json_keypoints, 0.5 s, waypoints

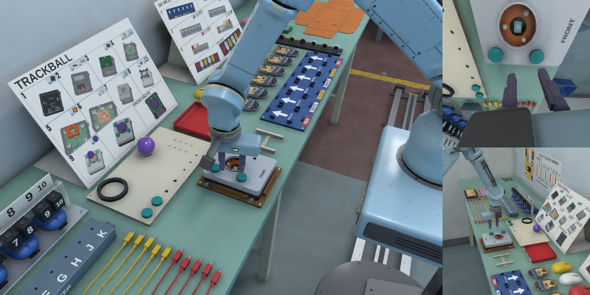R 491 182 90, 0 -1 -100, -97 -26 0, 34. Camera 218 754 680, 34 -68 -65, -90 -44 0
{"arm": {"points": [491.4, 183.0, 210.1, 517.2, 188.9, 90.1, 465.5, 175.0, 90.2]}}

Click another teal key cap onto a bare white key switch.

{"arm": {"points": [626.7, 294.9, 169.8, 652.8, 301.1, 49.8, 601.2, 286.7, 49.9]}}
